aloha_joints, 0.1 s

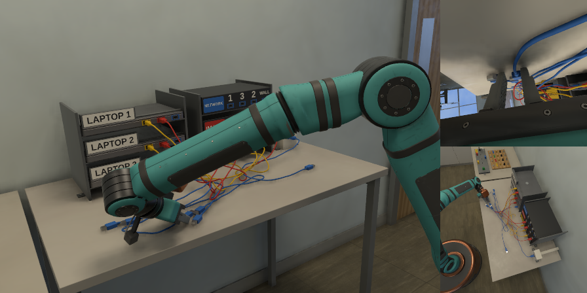R joints -63 22 93 -43 94 127, 513 561 17, 44 -64 -63, 82 57 0, 23. Camera -329 789 471, 88 -37 -30, -40 -92 -5
[-1.104, 0.389, 1.618, -0.751, 1.636, 2.216, 0.21]

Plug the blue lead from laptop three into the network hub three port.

[-1.092, 0.387, 1.621, -0.756, 1.629, 2.208, 0.21]
